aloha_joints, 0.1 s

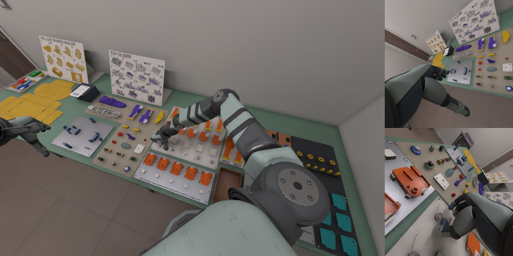R joints 85 23 49 78 11 7 -73, 562 -89 27, -1 0 -100, 77 64 0, 15, tips 14 20 90, 14 59 91, 5 37 62, -8 34 56. L joints 158 28 28 113 39 -9 -16, 520 213 389, 0 0 -100, -100 0 0, 81, tips 13 10 103, 18 -89 104, 3 -89 105, -11 -90 102. Torso joints 827. Base. Head -31 54. Camera 117 -38 747, 50 -30 -81, -52 -85 0
[2.758, 0.493, 0.491, 1.978, 0.678, -0.163, -0.278, 1.00, 0.013, 0.010, 0.103, 0.018, -0.089, 0.104, 0.003, -0.089, 0.105, -0.011, -0.090, 0.102, 1.487, 0.404, 0.848, 1.354, 0.199, 0.126, -1.269, 0.19, 0.014, 0.020, 0.090, 0.014, 0.059, 0.091, 0.005, 0.037, 0.062, -0.008, 0.034, 0.056, 0.827, 0.000, 0.000, 0.000, -0.549, 0.948]

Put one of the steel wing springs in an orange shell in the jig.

[2.758, 0.493, 0.490, 1.977, 0.678, -0.163, -0.278, 1.00, 0.013, 0.010, 0.103, 0.018, -0.089, 0.104, 0.003, -0.089, 0.105, -0.011, -0.090, 0.102, 1.476, 0.396, 0.845, 1.338, 0.191, 0.124, -1.271, 0.19, 0.014, 0.020, 0.091, 0.014, 0.059, 0.091, 0.005, 0.037, 0.062, -0.008, 0.034, 0.056, 0.826, 0.000, 0.000, 0.000, -0.548, 0.948]
